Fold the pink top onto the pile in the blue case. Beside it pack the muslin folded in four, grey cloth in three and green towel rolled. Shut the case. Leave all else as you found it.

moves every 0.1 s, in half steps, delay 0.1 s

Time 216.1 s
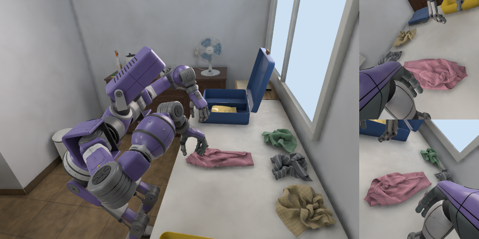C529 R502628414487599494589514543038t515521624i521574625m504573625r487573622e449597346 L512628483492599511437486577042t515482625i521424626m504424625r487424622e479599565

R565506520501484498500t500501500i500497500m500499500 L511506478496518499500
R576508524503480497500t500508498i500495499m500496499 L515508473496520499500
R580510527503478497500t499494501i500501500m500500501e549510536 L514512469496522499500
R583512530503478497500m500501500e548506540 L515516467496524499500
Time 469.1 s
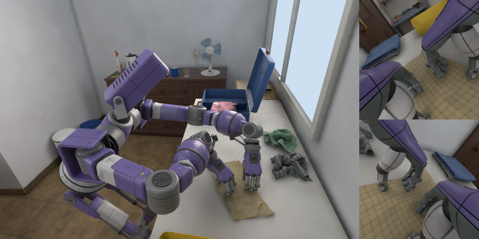C529 R534665401506600506565501424038t515521625i521574625m504573625r488574621e479612351 L556665404492600501508500600038t515480624i521427625m504427625r488427622e511621476

Rt500506500i500496500m500496501r500495500 L499510502t500495500i500505500r500506500
Rt500505500i500496500m500496501r500495500 Lt500496500i500505500m500504501r500506500
R500508500t500504500i500496500m500496500r500495500 L501508503t500496500i500505500m500504501r500506500
Rt500504500i500496500m500496500r500495500 Lt500496500i500505500m500504501r500506499
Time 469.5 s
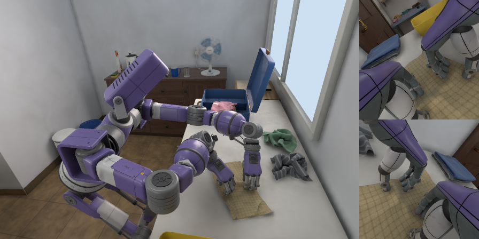C529 R534665401506600506565501424025t515528625i521568625m504568625r488567621e479612351 L556665404492600501508500600027t515475624i521434625m504433625r488435622e511621476

Rt500504500i500496500m500496500r500495500 Lt500495500i500505500m500504501r500506499
Rt500504500i500496500r500495500 L501510503t500495500i500505500m500504501r500506500
Rt500505500i500496500m500497501r500495500 Lt500495500i500505500m500504501
Rt500505500i500496500m500497501r500495500 Lt500495500i500506500m500504501r500505500
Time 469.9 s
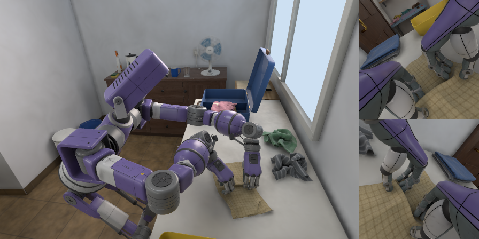C529 R534665401506600507565501424017t515532625i521563625m504564624r488560622e479612351 L556665404492600501508500600016t515470625i521440626m505439625r488442622e511621476

R500508500t500505500i500495500m500497501r500495500 L503508503t500495500i500506500m499504501r500505500
Rt500505500i500495500m500496501r500495500 Lt500495500i500506500m499504501r500505500
Rt500506500i500495500m500496501r500495500 L503510503t500494500i500506500m500504501r500505500
R497510501t500506500i500494500m500501501r500495500 Lt500494499i500507499m500505500r500505500
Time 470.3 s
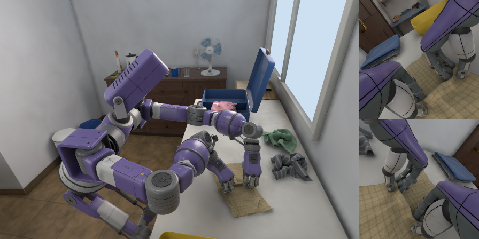C529 R534665401506600507565501424007t515538625i521558626m505560625r488554622e479612351 L556665403492600501508500600005t515465625i521446626m504444625r488448622e511621476

R497510501t500507500i500494500r500495500 L503510503t500493499i500507498m500499500r500505500
Rt499507499i500493499m499501500r500495500 Lt500493499
R497508501t499507499i500492499r500496500 Lt501491498i499506498m500502500
Rt499504499i500492498 Lt502478491i497515494m500507497
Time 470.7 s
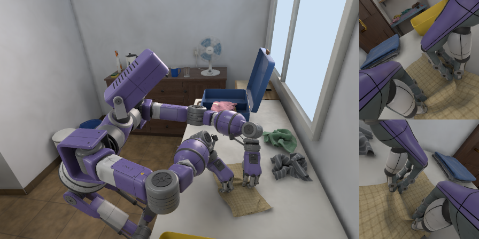C529 R534665401506600507565501424002t516541626i522555627m504561625r488549622e479612351 L556665404492600501508499600002t515463625i522448626m504444625r488453622e511621476

Rt501515494i499489496m500496499r500502499 Lt504466483i496523489m501511495
Rt502531487i497480492m501490497r500501499 L503508503t505464480i497526488m501511495
Rt504541479i496474488m501488496
hold
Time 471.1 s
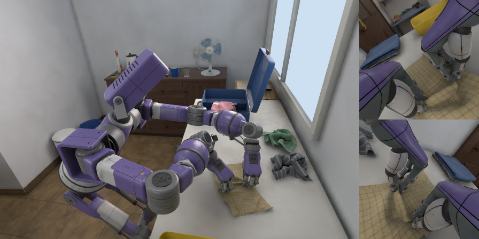C529 R534665401506600507565501424000t517543626i524555627m504558625r488549621e479612351 L556665404492600501508499600000t516461625i522448626m505448624r488453622e511621476

Rt504541478m500489495r500499500
R498510499i496473487 L503510503
hold
R499508497
hold
R498510499 L503508503
hold
hold
L503510503
R498508499
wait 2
R499510497
L503508503
hold
L503510503
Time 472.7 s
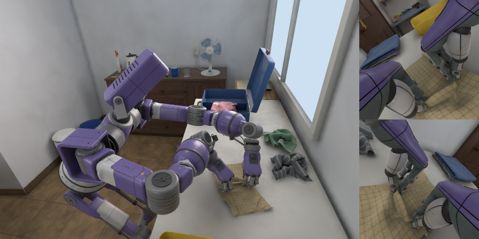C529 R534665401506600507565501424000t515544625i522555627m504558625r488548621e479612351 L556665404492600501508500600000t516461624i522448626m505449624r488453622e511621476

hold
R498508499
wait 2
R498490499 L505490504
R496470499 L505470504
R499456497501500503500t505540479i497472487 L506454502
R496456499 L503454503
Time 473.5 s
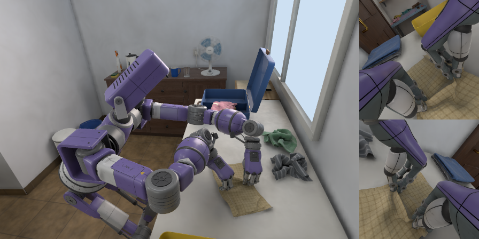C529 R534660401505600507565502424000t515544625i522556627m504557625r488548621e479610350 L556660404491600502508499600000t516461624i522448626m505449624r488453622e512618476

R496472499 L504468501
R498488499r500499500
hold
hold
